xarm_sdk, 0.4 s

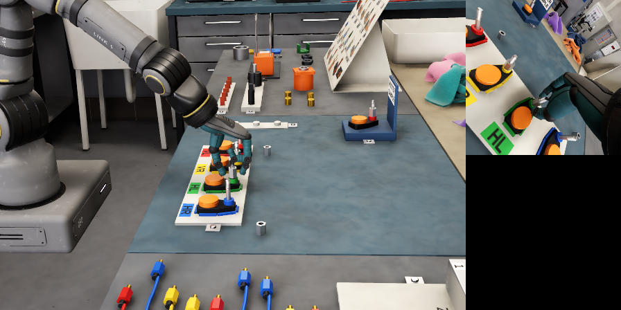R 475 -47 43, -1 -1 -100, 98 18 -1, 13, tips 13 21 104, 13 58 105, 6 37 62. Base. Camera 574 -1055 469, -9 93 -37, 100 8 -4
arm.set_servo_cartesian([475.5, -46.8, 43.4, -179.2, 0.2, 100.4])
arm.set_gripper_position(138)
arm.move_thumb(12.6, 21.5, 104.0)
arm.move_index(12.6, 57.6, 105.3)
arm.move_middle(5.6, 36.7, 61.8)
base.move(0.0, 0.0, 0.0)

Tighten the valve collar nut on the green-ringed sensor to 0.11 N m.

arm.set_servo_cartesian([477.3, -45.2, 44.8, -180.0, 0.1, 152.1])
arm.set_gripper_position(141)
arm.move_thumb(12.5, 21.1, 104.0)
arm.move_index(12.2, 57.6, 105.2)
arm.move_middle(5.6, 36.8, 62.0)
base.move(-0.1, -0.2, 0.0)
